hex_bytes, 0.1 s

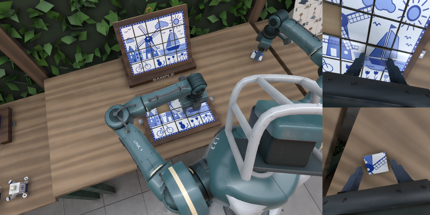R 475 834 714, -1 100 -1, -47 -1 -88, 69. L 102 826 394, 0 100 0, 95 0 32, 54. Base. Camera 864, -4 90 44, 100 4 0

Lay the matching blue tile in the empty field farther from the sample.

8008028318008008005F08057FA809800800800943800800800
